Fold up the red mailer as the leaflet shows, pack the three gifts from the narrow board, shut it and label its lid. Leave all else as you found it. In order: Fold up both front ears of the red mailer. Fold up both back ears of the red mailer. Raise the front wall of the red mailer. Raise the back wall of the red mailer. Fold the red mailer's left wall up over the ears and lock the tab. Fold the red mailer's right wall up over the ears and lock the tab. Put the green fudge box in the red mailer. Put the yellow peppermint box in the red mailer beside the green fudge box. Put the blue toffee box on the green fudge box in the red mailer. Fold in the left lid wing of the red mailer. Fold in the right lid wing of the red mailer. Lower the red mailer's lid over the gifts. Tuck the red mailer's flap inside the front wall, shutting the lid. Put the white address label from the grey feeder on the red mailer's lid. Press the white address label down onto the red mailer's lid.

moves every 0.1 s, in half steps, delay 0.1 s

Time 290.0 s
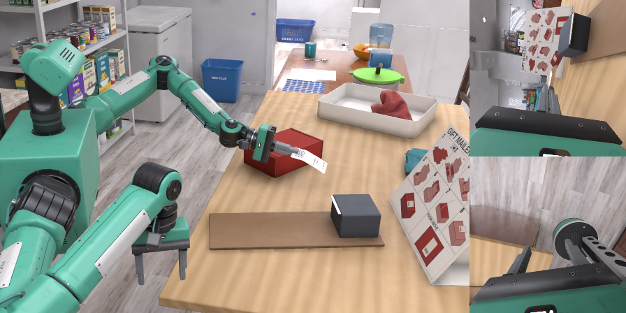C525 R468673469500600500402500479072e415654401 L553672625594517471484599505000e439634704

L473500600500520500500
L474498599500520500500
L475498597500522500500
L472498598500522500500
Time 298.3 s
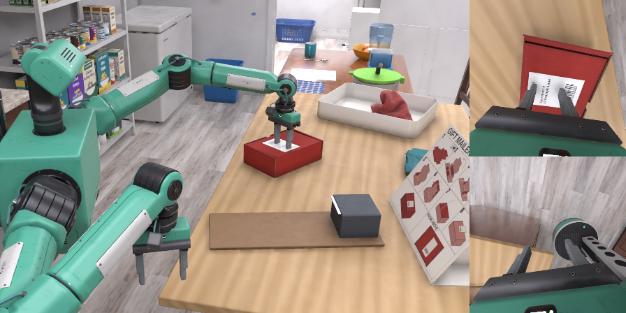C525 R468673469500600500402500479072e416654401 L547692681500600501434500575045e455628689

L498508499
L501496506499500502503
L502492527
L502492547e506500495
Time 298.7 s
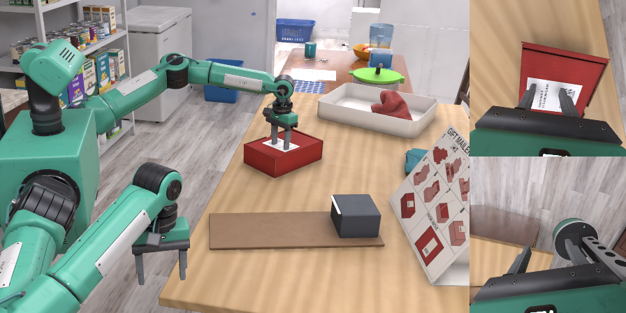C525 R468674469500600500402500479072e416654401 L546693681500600500434500575048e453628690

L501504538e505506496
L499514514
L499508502
L494496501
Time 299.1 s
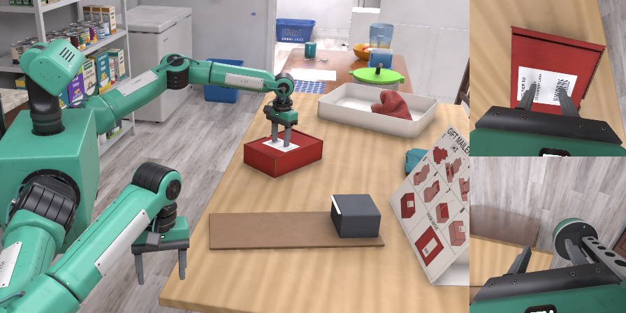C525 R468673469500600500402500479072e415654401 L547693687501600500434501575047e453629690

L470492502
L449492503
L458502502
L482516501
